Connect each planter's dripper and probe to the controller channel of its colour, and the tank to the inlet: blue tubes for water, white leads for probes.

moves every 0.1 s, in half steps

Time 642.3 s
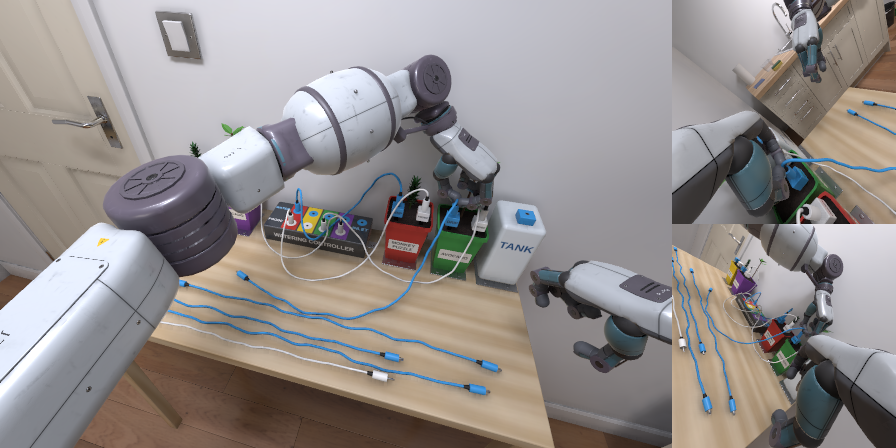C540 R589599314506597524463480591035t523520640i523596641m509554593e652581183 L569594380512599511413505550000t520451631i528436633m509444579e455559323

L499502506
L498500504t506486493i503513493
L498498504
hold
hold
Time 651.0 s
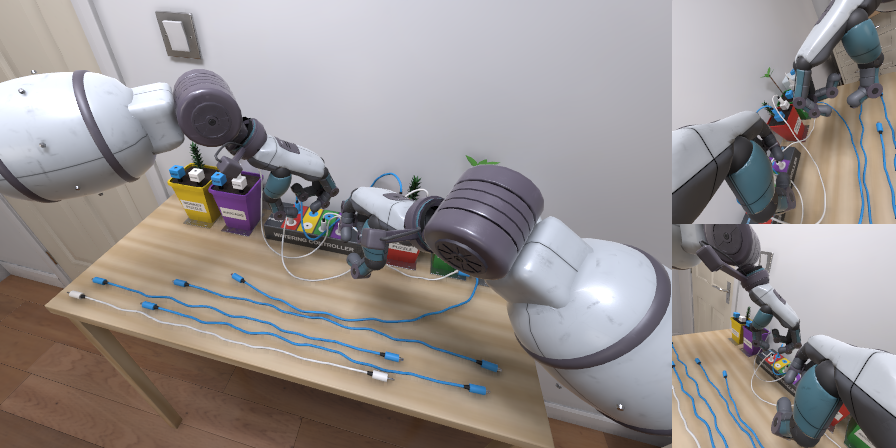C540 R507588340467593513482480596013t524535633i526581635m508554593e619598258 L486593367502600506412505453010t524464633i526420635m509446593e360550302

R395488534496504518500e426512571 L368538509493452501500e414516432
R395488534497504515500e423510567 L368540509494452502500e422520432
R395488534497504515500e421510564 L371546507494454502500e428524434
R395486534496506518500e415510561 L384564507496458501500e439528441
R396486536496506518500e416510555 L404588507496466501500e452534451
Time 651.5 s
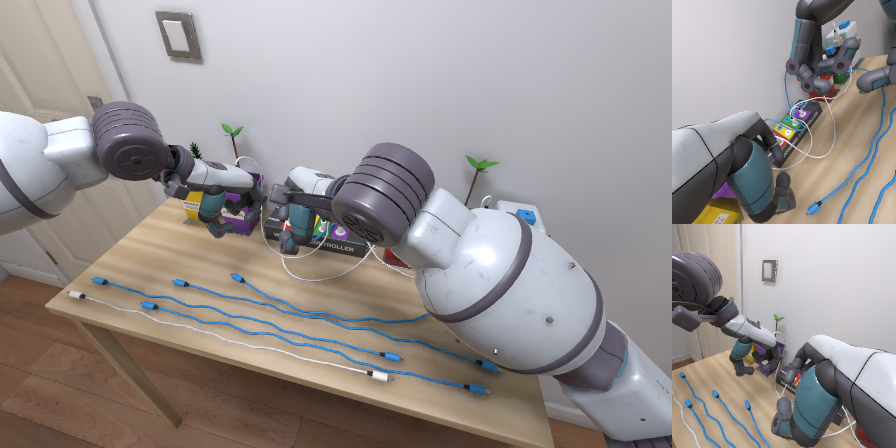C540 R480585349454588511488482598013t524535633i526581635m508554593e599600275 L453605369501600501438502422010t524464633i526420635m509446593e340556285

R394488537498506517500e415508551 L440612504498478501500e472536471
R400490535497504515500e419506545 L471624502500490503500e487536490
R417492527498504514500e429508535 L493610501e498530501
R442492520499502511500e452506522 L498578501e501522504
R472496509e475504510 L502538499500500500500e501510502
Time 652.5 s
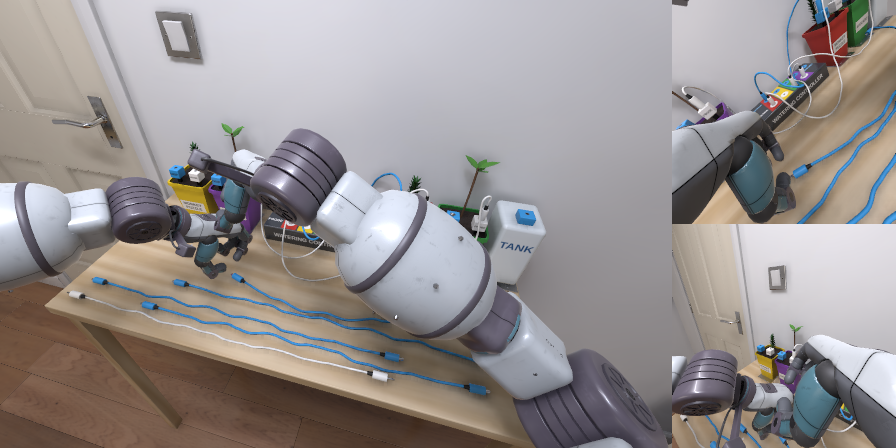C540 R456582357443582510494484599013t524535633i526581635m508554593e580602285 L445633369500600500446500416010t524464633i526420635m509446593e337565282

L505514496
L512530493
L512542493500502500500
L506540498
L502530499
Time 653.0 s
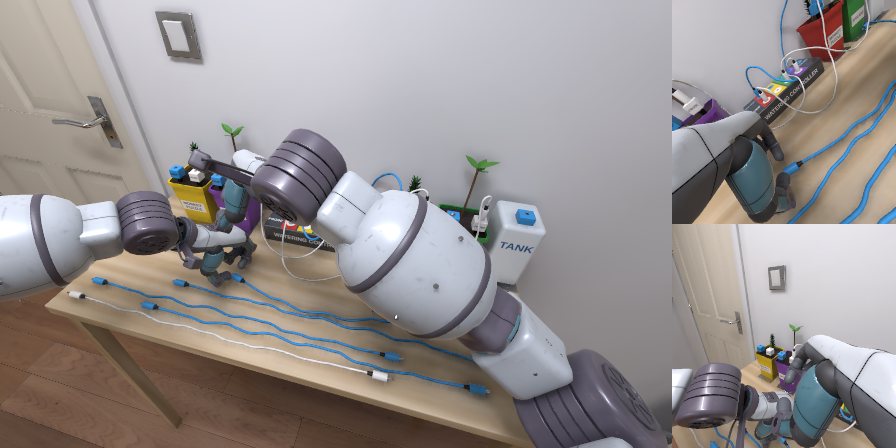C540 R456582357443582510494484599013t524535633i526581635m508554593e580602285 L447640368500600500445500416010t524464633i526420635m509446593e338567283

L500518500
L500508500
hold
hold
hold
Lt500498500i500504500
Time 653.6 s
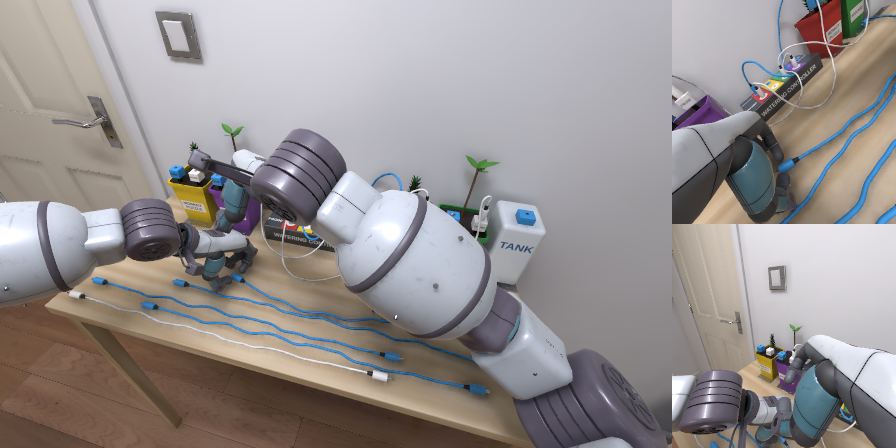C540 R456582357443582510494484599013t524535633i526581635m508554593e580602285 L446642368500600500445500416010t524464633i526420635m509446593e338568283

Lt500496500i500505500
hold
Lt500497500i500505500
Lt500498500i500505500
Lt500498500i500505500
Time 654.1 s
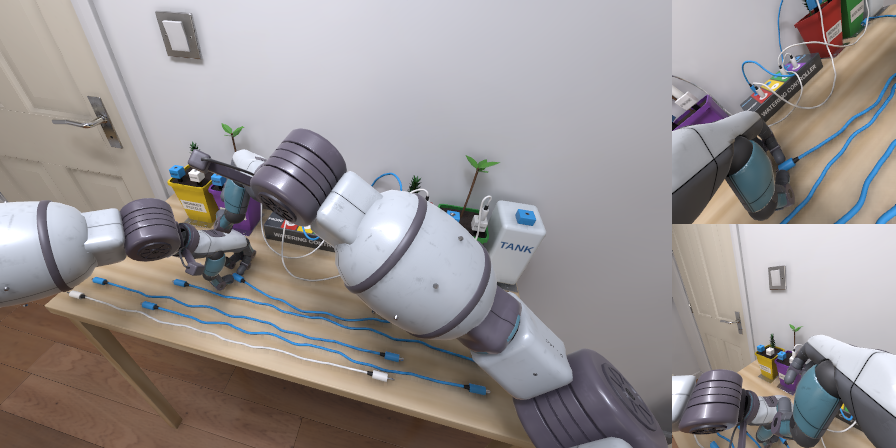C540 R456582357443582510494484599013t524535633i526581635m508554593e580602285 L446642368500600500445500416002t524459633i527428636m509446593e338568283

Lt500497500i500505500
Lt501498499i501503498
Lt502492496i502508495m500500497
Lt502486492i503513491m500501496
Lt502485492i503514491
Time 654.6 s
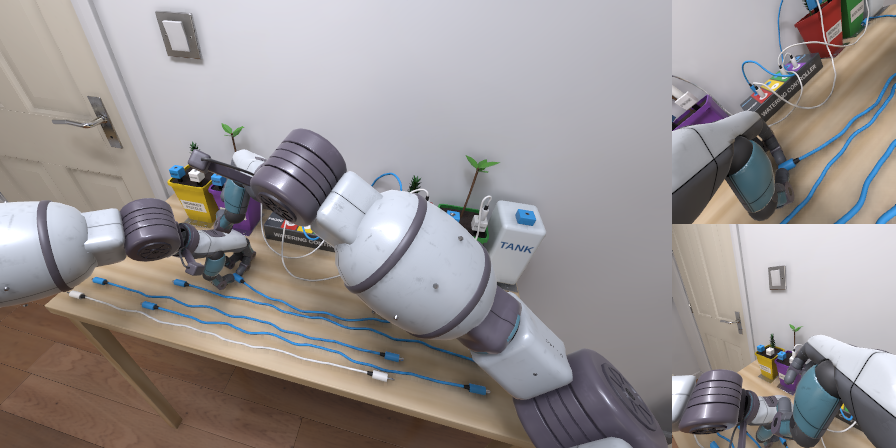C540 R456582357443582510494484599013t524535633i526581635m508554593e580602285 L446642368500600500445500416000t524457632i528430634m509446590e338568283

Lt502484493i503515492m500500496
Lt502485494m500500496
Lm500500496
Lm500500496
hold
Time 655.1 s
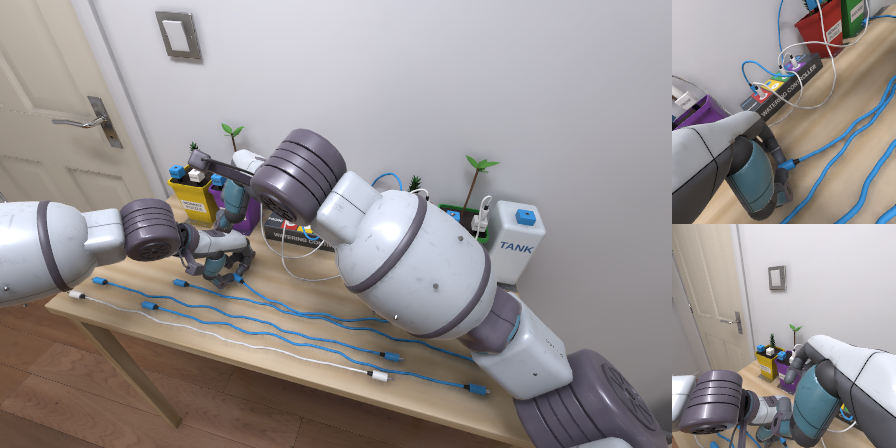C540 R456582357443582510494484599013t524535633i526581635m508554593e580602285 L446642368500600500445500416000t523456632i527430635m509446584e338568283

Lm500500496
hold
L500484500m500499497
L497454500499500498500e495482494
L484432502488498497500e494474492
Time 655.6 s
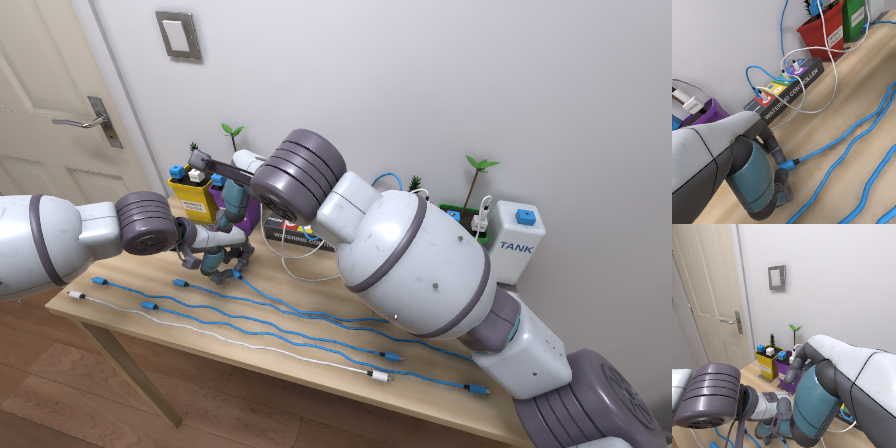C540 R456582357443582510494484599013t524535633i526581635m508554593e580602285 L446637368501600499445500416000t523456632i527430635m509445580e337567282

L461430505468496492500i503516491m500499499e494476492
R485500504 L443446509452496487500e498484497
R460504511 L437460511445496485500
R429508517e443488521 L437470511444496483500
R408510521e424486526 L436476509444494483500
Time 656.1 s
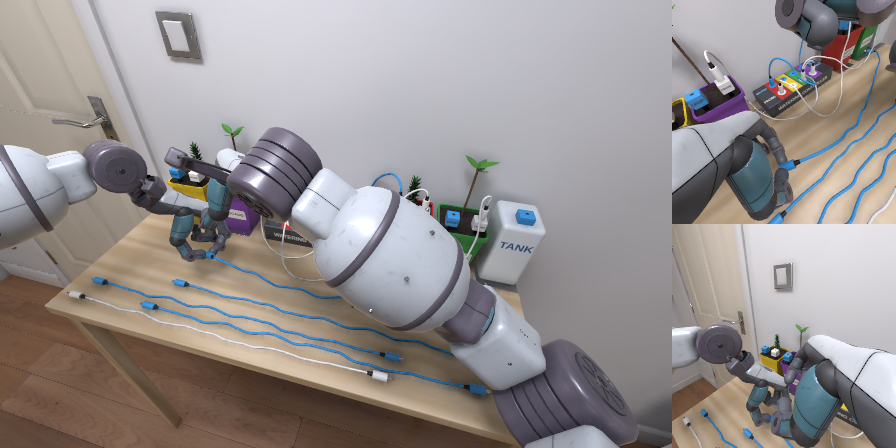C540 R447583359443582509494484599013t524535633i526581635m508554593e574602288 L433625368513591459447472420000t523456632i529431636m509444579e337563282

R394508524e412486530 L436478509445494485500
R390514525e405492531 L438480508445496485500
R394520527e407494524 L438480508445496485500
R401534526e426482519 L439480507445496485500
R423552522e457478513 L442480504449496487500t504485493
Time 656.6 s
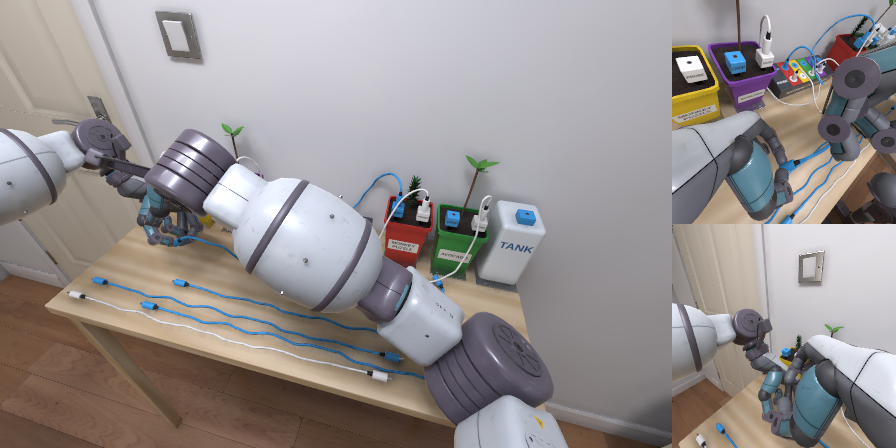C540 R420588366443582509493485599013t524535633i526581635m508554593e552598295 L418618369526560424444445438000t523456632i529431636m509444579e343564289

R452566517e491478507 L450484504453498488500
R481574515501502502500e508492501 L464488503467498493500
R494580512e511516494 L486496501483500498500
R501574512
R499560508
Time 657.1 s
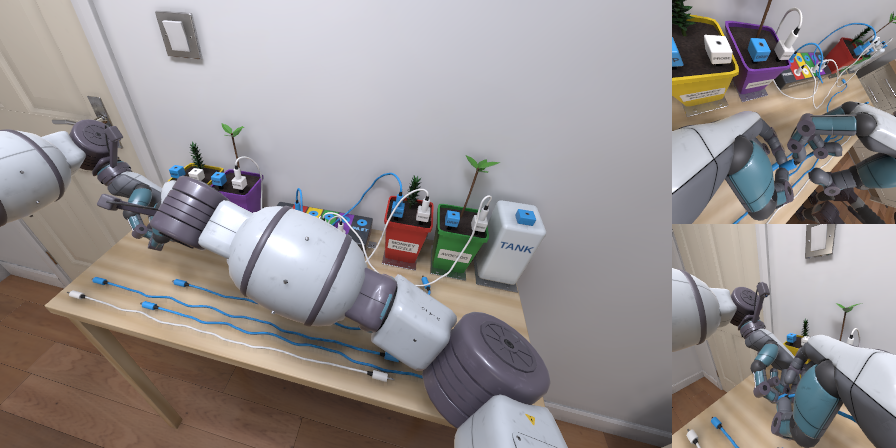C540 R416606369443582510494484599013t524535633i526581635m508554592e551598295 L412615369529543415442437448000t524456632i529431636m509444579e348566294

R499538506
R498520501
hold
Rm500501502
hold
Rm500501503
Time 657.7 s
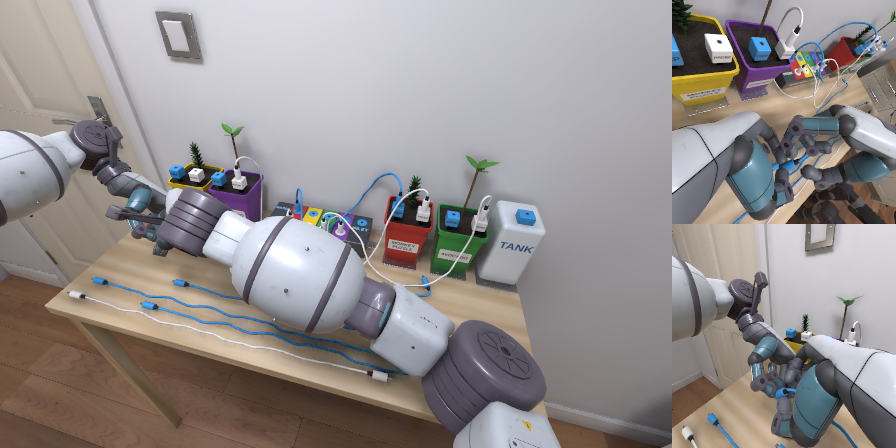C540 R416610370443582510494484599013t524535633i526581635m508554592e551602294 L412615369529543415443436448000t524456632i529431636m509444579e348566294

hold
hold
Rm500500502
hold
R500496500
R504490499
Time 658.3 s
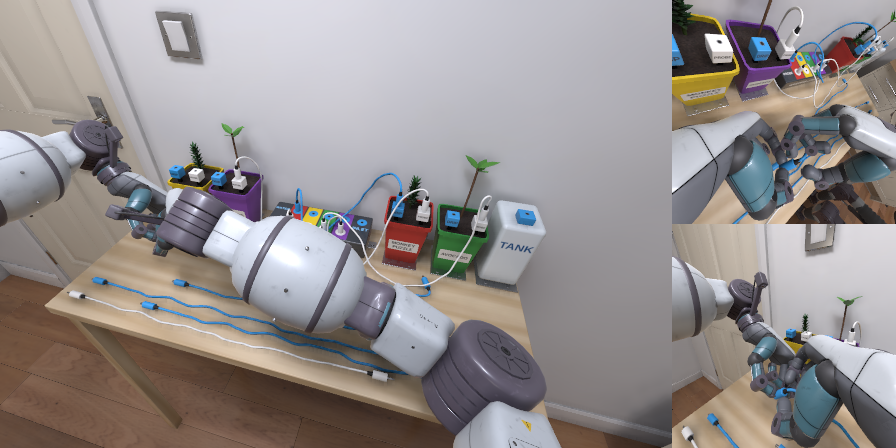C540 R416609370443582510495484599013t524535633i526581635m509554593e551602294 L412615369529543415443436448000t524456632i529431636m509444579e348566294

R507486502 Lt505485493i501515490
R505488506
R500494513
R494500515
R491508512
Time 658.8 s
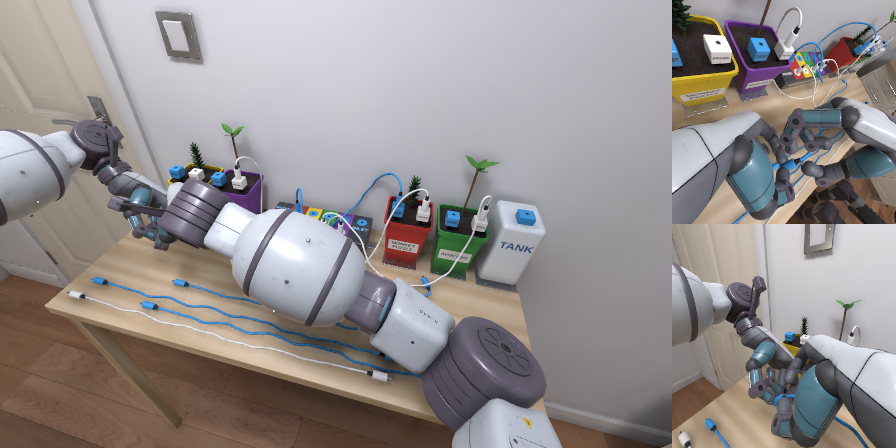C540 R416608372443582510494484599013t524535633i526581635m509554594e551600295 L412615369529543415442437448000t525457632i530431635m509444579e348566294

R492512506m500500499
R493512501e497500500
R495510496
R496506495
hold
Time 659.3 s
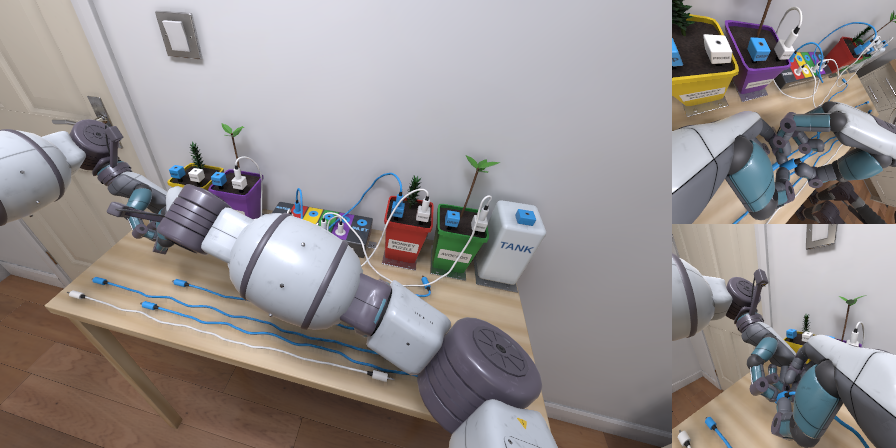C540 R415610372443582510494484599013t524535633i526581635m509554593e550601295 L412615369529543415442437448000t525457632i530431635m509444579e348565294

hold
hold
R497506492507508489500i500499500e499462511
R495512486514516482500t500504500i500496500e492430519
R491510489512514483500t500505500i500495500e492430516
R494508495i500495500e495454509
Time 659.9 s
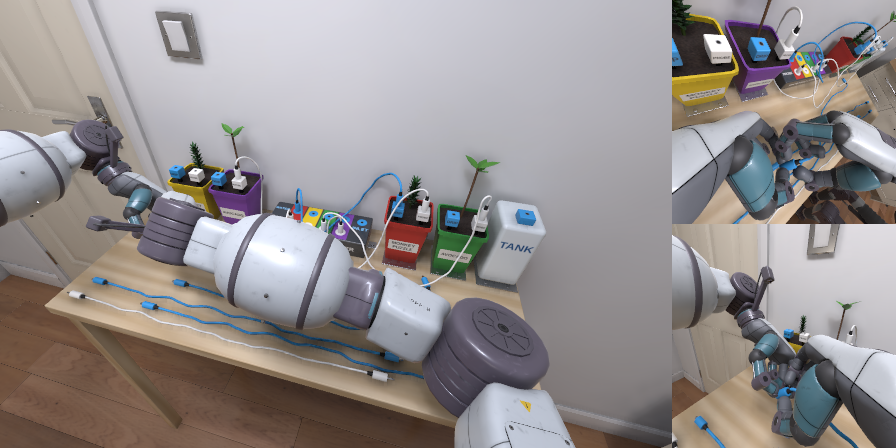C540 R414612371451585519500478598009t524537633i526578635m509555592e549591297 L412615369529543415442437448000t525457633i530431635m509444579e348566294

R496508498500502497500i501495500e499468506
Ri501495500e501472504 L501498502499500498500
Rt500502500i501495500e502472503 L501498502
R497502500t500503500i500495500e502474503
Rt500504500i499500500e501484502
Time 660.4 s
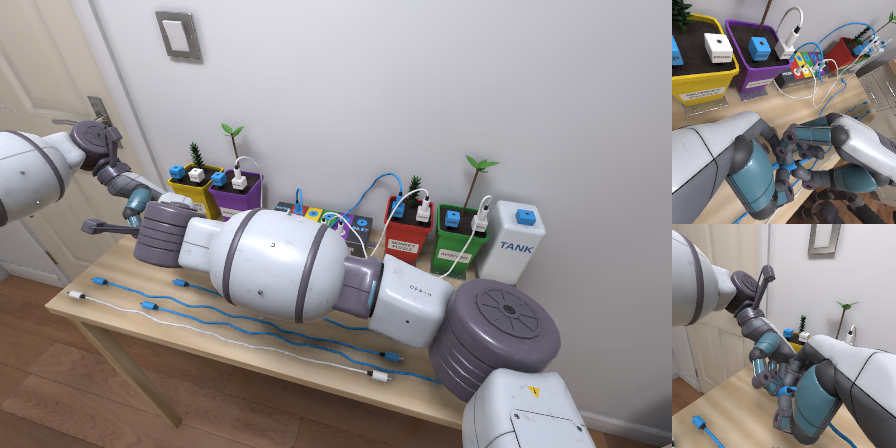C540 R414612371452585520501478598003t524540633i527572636m509555592e550584298 L411615369529543414442437449000t525457633i530431635m509444579e348566294

Rt500504498i500496498
Rt502513494i503487493m500500497
Rt503521489i505479488m500500496 Lt506484492
Rt503523487i505478486
Rt503523488m500500496
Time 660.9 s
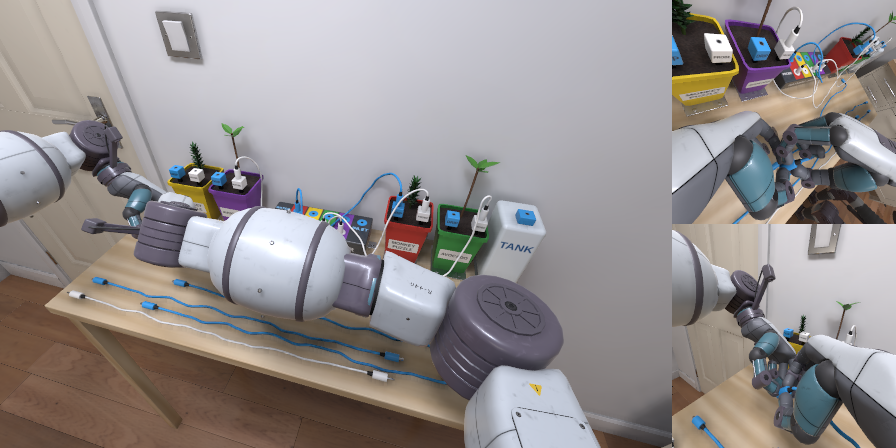C540 R414612371452586520501478598000t524543632i527570635m509555590e550583298 L412615368529543414442437449000t525457633i530431635m509444579e348566294

hold
Rm500500496
Rm500500496 Lt503490496i500511494
L501500502t501498499i500502499
L498502501t500501500i500499500
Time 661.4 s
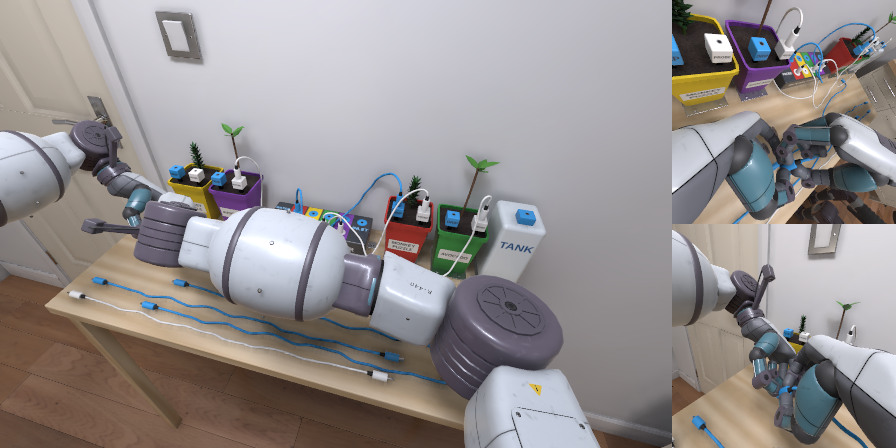C540 R414612371452585520501478598000t524543632i527570635m509557587e550583298 L412615369529543415442437449000t525457633i530431636m509444579e348566294

Rm500500496
L496504501t500500499i500499500
L494506502t500501499
Rm500500496 L486512505t500504499i500496499
L479516512t500508500i498490499m500501506
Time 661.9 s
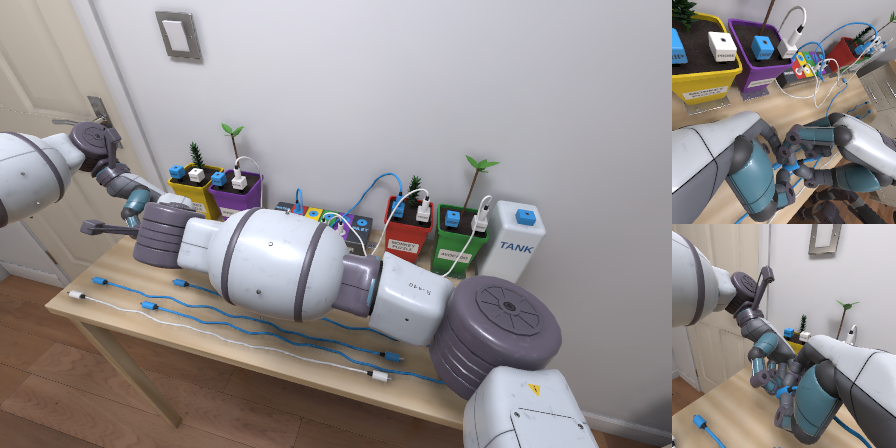C540 R414613371452586520501478598001t523543632i527570635m509558584e550583298 L410617369529543415442437448003t525460632i530429636m509444579e348566294

L470518521i498489500m500500507
L468514527t499504501i497493500m500500507
L472510527t499500501i497497500m500500507
L484504515m500501506
Li499500500m500501505
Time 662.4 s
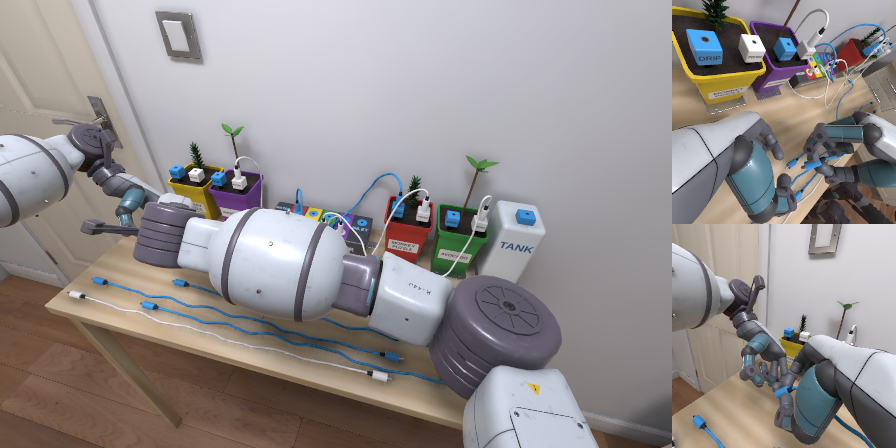C540 R414613371452586520501478598001t523543632i527570635m509558583e550583298 L404620375529543414442437449013t524465633i526418635m509446590e352569298

Lm500500503
hold
hold
R499490486500498500500
R497478464500496500500
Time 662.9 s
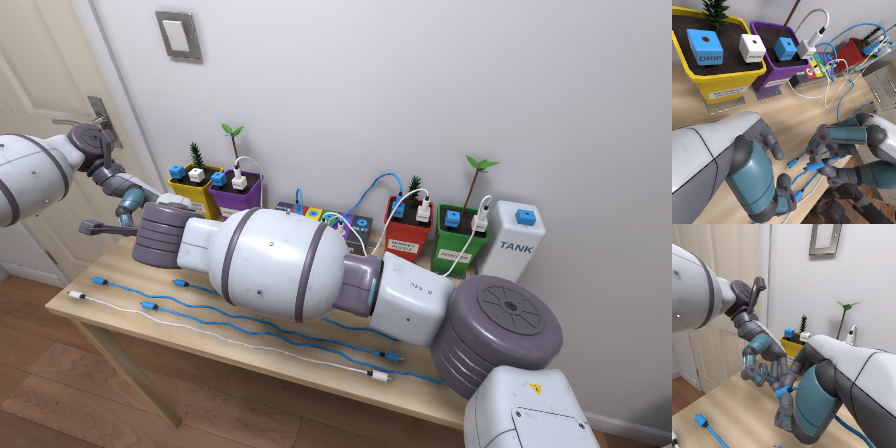C540 R414612369452585519500478598001t523543632i527570635m509558583e550583298 L403620375529543414442437449013t524465633i526418635m509446593e352569298

R496462442500492500500e517478499
R495452428500490500500e520470500
R494442424500488500500e520466500
R492440425500486500500e517466499
R490434429499484498500e510462500
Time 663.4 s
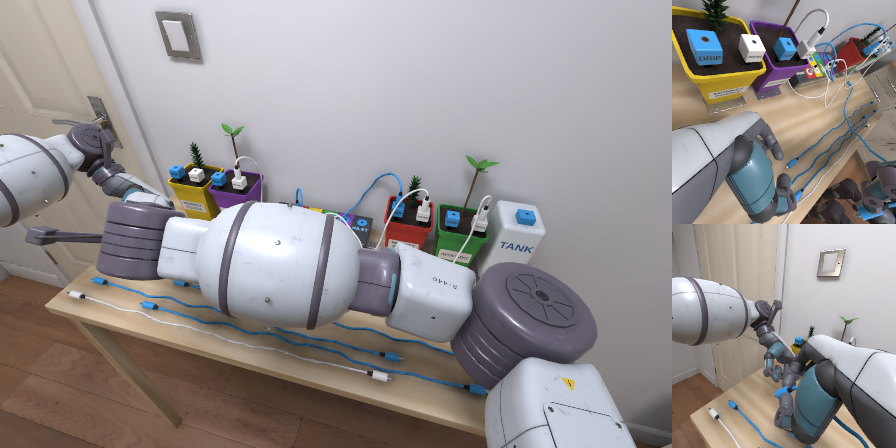C540 R412599351450585515491477597001t523543632i527570635m509558583e555577298 L403620375529543414442437449013t524465633i526418635m509446593e352569298

R490432432499484498500e510458500
R490430435499484498500e507458499
R491428436500484500500e509456498
R491428436498486501500e506456498
R491428436498486501500e503454498
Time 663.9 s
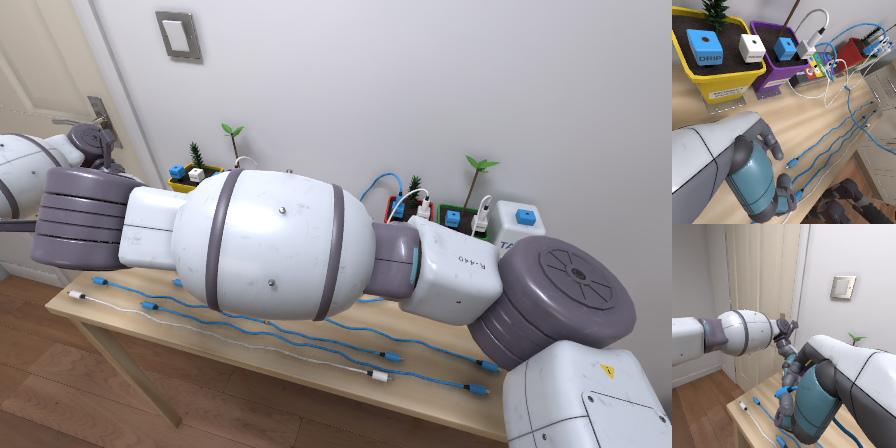C540 R410581334449585509478477595001t523543632i527570635m509558583e557566298 L403620375529543414442437449013t524465633i526418635m509446593e352568298

R488428436499484498500
R489428437499484498500
R491442446500486500500
R494456459500490500500
R496474478
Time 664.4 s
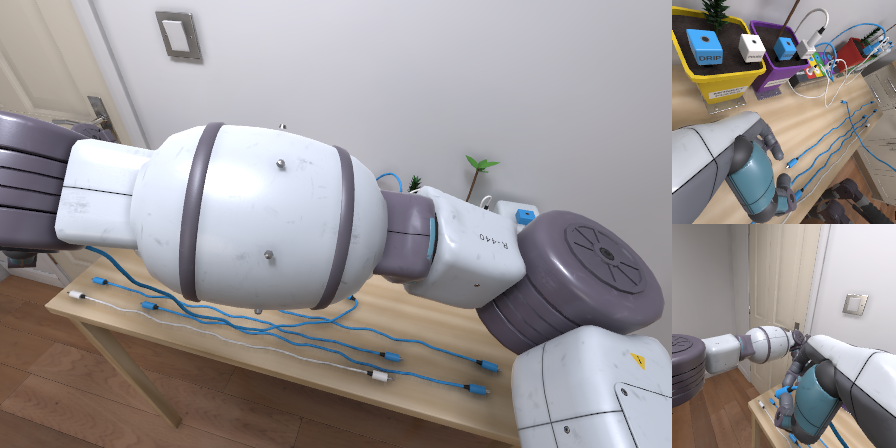C540 R407566320448586503468477592001t523543632i527570635m509558583e556557297 L403620374529543414442437449013t524465633i526418635m509446593e352568298

hold
hold
R501500502498498501500
hold
hold
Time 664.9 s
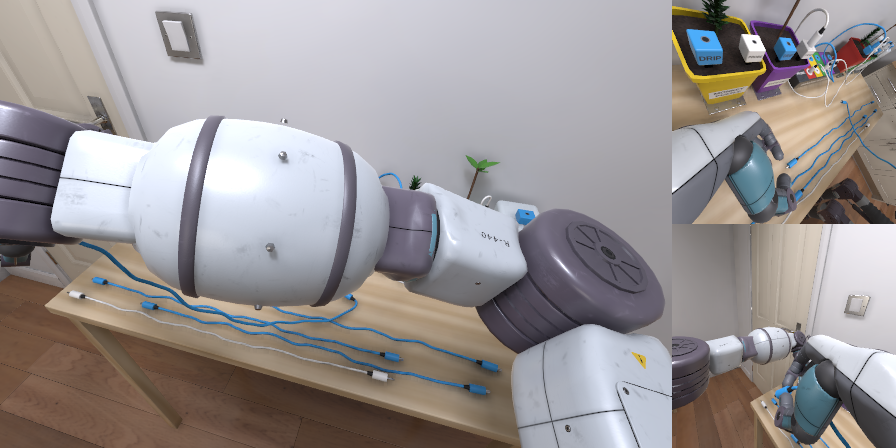C540 R407565320448585502467478592001t523543632i527570635m509558583e556557297 L404620375529543414442437449013t524465633i526418635m509446593e352568298

hold
hold
R520510520502498496500e519496495 L506494498508502501500t500502500i499498500
R543520542504494489500e537500492 L514488495517504502500t500506500i499495500
R570530567506492485500e556506487 L521480491528506503500t500509500i499491500
R583536580506490482500e563506484 L524478489532508503500t500511502i499490502
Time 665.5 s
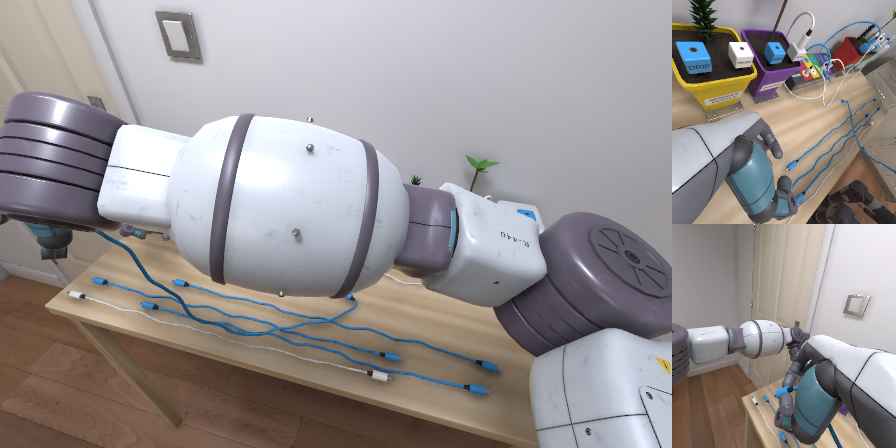C540 R415569327453588503463478590001t523543632i527570635m509558583e563557296 L406618374526552419441442444020t524470633i525414635m509446593e349566295

R589538585506488482500e562506482 L523476487535508503500t498510506i498490506
R588538586507488479500e553510484 L525478486535508503500
R588540586507488479500e546508484 L526478488535508503500t498503504i499497504
R588540586507488479500e543506484 L525478486535508503500t499501502
R589540585508488481500e537510486 L525480486535508503500
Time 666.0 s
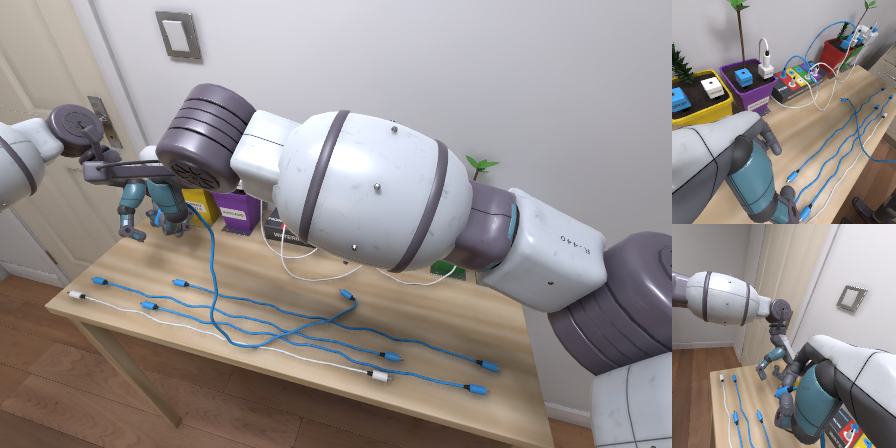C540 R438579349469595504450480584001t523543632i527570635m509558583e576559291 L412613371519575437438459433035t522480640i523404641m509446593e340563285

R588540584508488481500e531512488 L525480486535508503500
R589540585508490481500e525512490 L525478486534508501500t502500500
R586538585508490481500e521508491 L525478486534508501500
R586540585508488481500e514506495 L523480484534508501500t501500500
R586540585508488478500m500499498 L523480484535508503500
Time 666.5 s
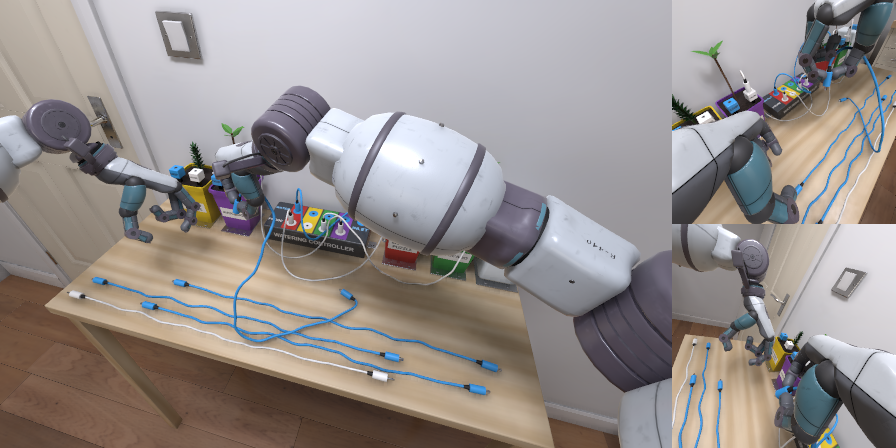C540 R461589371484598508438484577001t523543632i527570635m509558582e583562289 L418609369513591462434479428035t523480640i523404642m509446593e333562276

R588540586508488478500 L525482483535508503500
R588542584508490481500 L525482483534508501500
R588542584508490481500e500512500 L523482484534508501500
R588542584510488480500e492508506 L525482486535508503500
R586538585510488480500e486508508 L523482484535508503500
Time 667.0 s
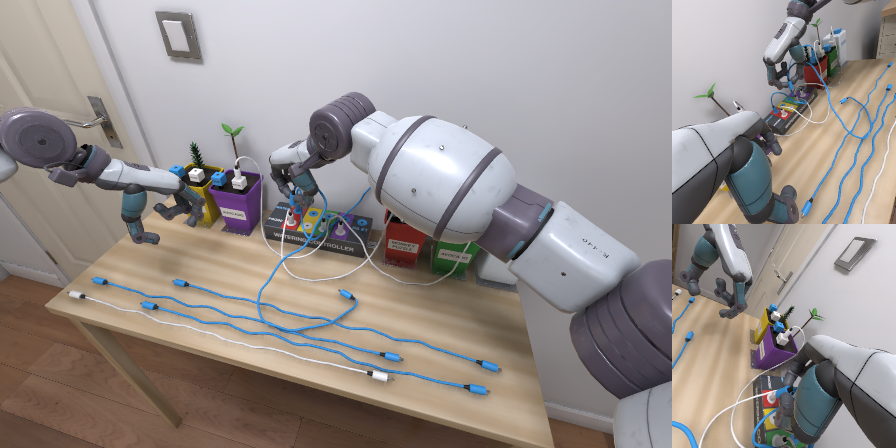C540 R484600393500599513428491569001t523543632i527570635m509557582e583565289 L424604366508599491429500430035t523480640i523404642m509446593e327563268

R584546584508490481500e480516510 L522484483532508503500
R571560582508492484500e473524514 L523484484534508501500
R555580571505494486500e467536513 L523486484532508503500
R533582553e470538511 L520488487528508503500
R515564536 L514490492521506501500
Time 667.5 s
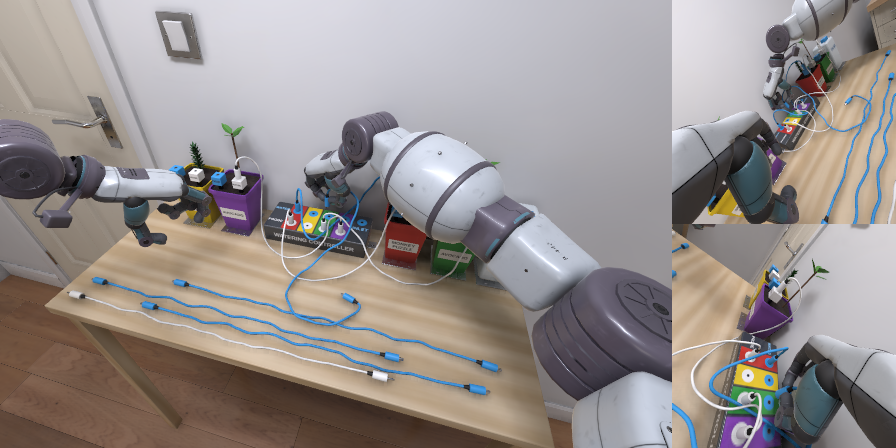C540 R501616411511598517423497564001t523543632i527570635m509557582e576572292 L429600363506598519424516437035t523480640i523404642m509446593e323564261

R504538518 L508496494
hold
L500500500500500500500
hold
hold
